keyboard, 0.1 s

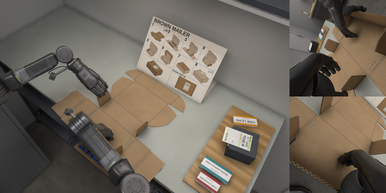R -206 948 480, -20 95 -22, 64 30 71, 93, tips 16 -6 123, 21 103 125, 4 101 125, -12 103 122, -28 102 103. L -218 860 701, 29 93 24, -65 0 76, 50, tips 15 -14 124, 21 -79 126, 4 -80 125, -13 -80 121, -28 -82 109. Base. Camera 1832, 1 79 61, 100 -1 0

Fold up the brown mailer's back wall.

R> z3 middle 0 1 0 L> x1 index 0 1 0 middle 0 2 0 ring 0 1 0 little 0 2 0
